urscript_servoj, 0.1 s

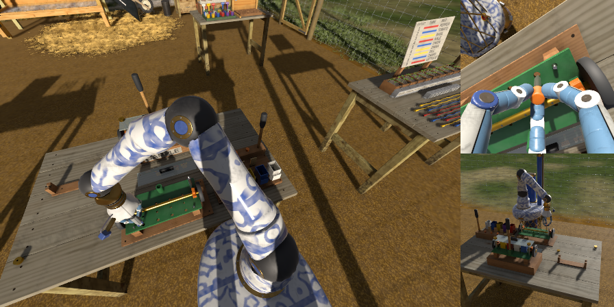R joints -17 41 45 103 -37 52 50, 356 355 130, 0 0 -100, 87 49 0, 12, tips 0 -13 146, 13 7 146, -12 7 146. Torso joints 584. Base. Camera 12 123 784, 60 -23 -77, -36 -93 0
servoj([-0.2935, 0.7210, 0.7896, 1.8010, -0.6413, 0.9019, 0.8684])
rq_move(234)
set_thumb([0.000, -0.013, 0.146])
set_index([0.013, 0.007, 0.146])
set_middle([-0.012, 0.007, 0.146])
set_torso([0.584])
set_base([0.000, 0.000, 0.0000])

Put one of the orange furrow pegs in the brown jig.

servoj([-0.2953, 0.7501, 0.7847, 1.8119, -0.6794, 0.8768, 0.8956])
rq_move(255)
set_thumb([0.000, 0.001, 0.139])
set_index([-0.005, -0.003, 0.135])
set_middle([0.006, -0.003, 0.135])
